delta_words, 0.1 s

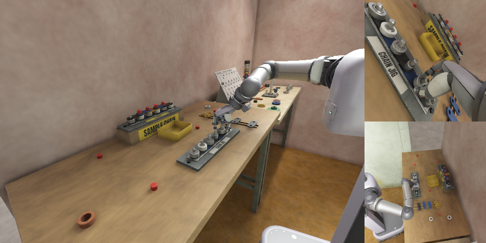R 148 301 630, 0 100 0, -91 0 41, 18, tips 13 18 104, 13 59 105, 5 38 53, -8 36 47. Base. Camera 340, -2 38 93, 100 6 0

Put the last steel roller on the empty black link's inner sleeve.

R down 4 near 1 close 15t501515497i501487497m500500500r500500500 B500500500
